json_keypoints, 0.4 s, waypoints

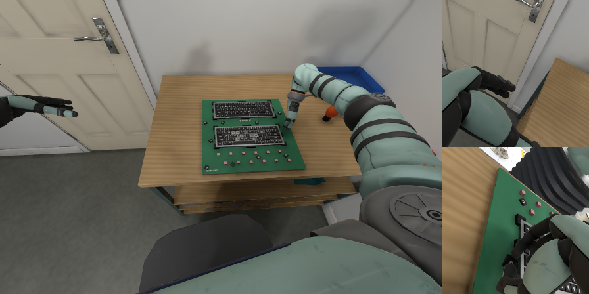R 475 -426 847, 0 0 -100, -81 59 0, 5, tips 14 26 90, 15 50 92, 5 38 54. L 465 240 1102, 27 -78 -57, -79 -52 33, 81, tips 13 10 103, 18 -89 104, 3 -89 105. Camera 128 -20 1359, 51 -16 -84, -26 -97 3
{"right": {"points": [474.8, -426.5, 967.0, 485.0, -433.8, 847.0, 464.6, -419.0, 847.0], "thumb": [14.3, 25.8, 90.0], "index": [15.5, 49.7, 91.7], "middle": [5.4, 37.6, 54.1]}, "left": {"points": [432.7, 333.3, 1170.3, 425.6, 214.2, 1118.4, 505.2, 266.2, 1085.7], "thumb": [12.7, 10.3, 103.3], "index": [17.8, -89.0, 104.3], "middle": [3.4, -89.5, 105.3]}}

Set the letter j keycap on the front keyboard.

{"right": {"points": [437.1, -323.2, 971.2, 479.1, -333.3, 858.8, 461.4, -325.8, 853.3], "thumb": [14.5, 29.4, 88.4], "index": [15.2, 45.7, 89.9], "middle": [5.4, 37.6, 54.0]}, "left": {"points": [431.7, 333.4, 1170.5, 424.7, 214.3, 1118.8, 504.3, 266.3, 1086.0]}}
